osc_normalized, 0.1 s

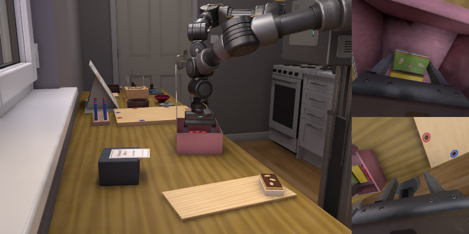R 476 -270 945, 1 0 -100, -10 -99 0, 70. L 518 11 817, 0 0 -100, 99 -11 0, 88. Camera 741 1196 1206, -11 -97 -23, -99 11 0

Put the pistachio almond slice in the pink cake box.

[0.000, 0.000, 0.000, 0.000, 0.000, 0.000, -0.27, 0.000, 0.000, 0.000, 0.000, 0.000, 0.000, -0.76]
